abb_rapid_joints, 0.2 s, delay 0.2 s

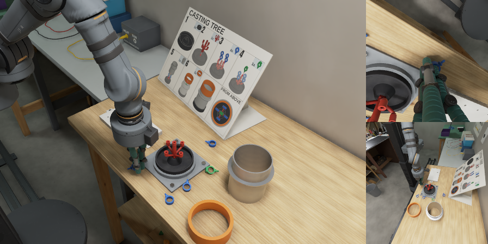R joints 54 10 42 114 0 28 26, 314 -428 875, 4 3 -100, -97 25 -3, 4. Torso joints 803. Base. Camera 6 -960 1575, 50 56 -66, 75 -66 1
MoveAbsJ [54.3,10.0,42.3,114.1,0.3,28.3,26.1], vmax, fine, tool0;
g_MoveTo 4.1;
Set_torso [803.4];
Set_base [0.0,0.0,0.0];

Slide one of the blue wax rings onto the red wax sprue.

MoveAbsJ [65.7,7.3,41.6,109.6,26.0,45.4,-17.7], vmax, fine, tool0;
g_MoveTo 0.0;
